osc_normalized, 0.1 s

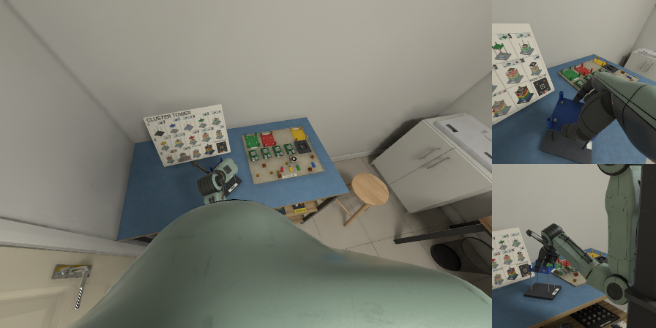R 535 23 144, 40 25 -88, 52 -86 0, 39, tips 20 18 149, 19 99 150, 8 54 76, -14 51 68. Base. Camera 97 -14 870, 52 -11 -85, -20 -98 0

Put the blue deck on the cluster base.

[0.004, 0.007, -0.017, -0.054, 0.082, -0.001, 0.59, 0.000, 0.000, 0.000, 0.000, 0.000, 0.000, 0.000, 0.000, 0.000, 0.000, 0.000, 0.000, 0.000, 0.000, 0.000]
